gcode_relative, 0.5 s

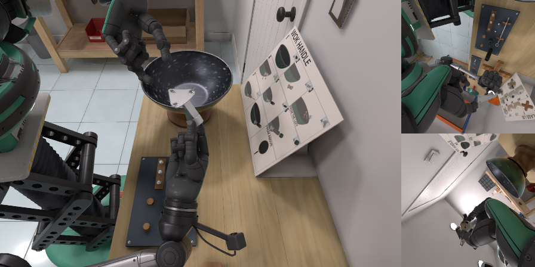R 446 -204 336, 6 45 89, 39 81 -44, 10, tips 16 29 124, 15 64 125, 7 45 63, -10 42 56, -22 42 51. L 397 -115 398, 35 -88 -32, 67 0 74, 25, tips 15 -19 124, 15 -74 126, 6 -43 74, -10 -40 66, -22 -39 60. Base. Camera 407 -470 646, 12 61 -78, 98 -20 -1

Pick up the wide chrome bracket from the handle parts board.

T1 G91 G1 X0.0 Y0.0 Z0.0 A0.0 B0.0 C0.0 S0.0
T2 G91 G1 X0.1 Y0.3 Z1.2 A0.0 B0.0 C0.0 S31.9
T2 M100 (thumb) -0.1 7.8 1.5
T2 M100 (index) -1.0 -9.9 1.5
